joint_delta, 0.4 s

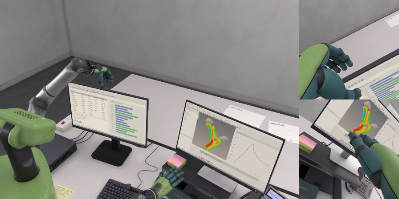R joints 55 36 -76 114 -4 -56 73, 586 -21 261, 54 21 -82, 76 29 58, 30, tips 55 104 75, 27 143 97, 4 153 102, -18 145 97, -40 124 84. L joints 82 77 -38 105 62 -98 54, 499 493 580, 28 -5 -96, -77 -61 -19, 47, tips 15 -16 124, 21 -78 126, 4 -77 125, -12 -79 121, -27 -80 109. Camera 133 -762 1306, 37 76 -54, 90 -44 0

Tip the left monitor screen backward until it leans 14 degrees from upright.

Rt500500500i500500500m500500500r500500500l500500500 L456531496416500572443501t499500500i500500500m500500500r500500500l500500500
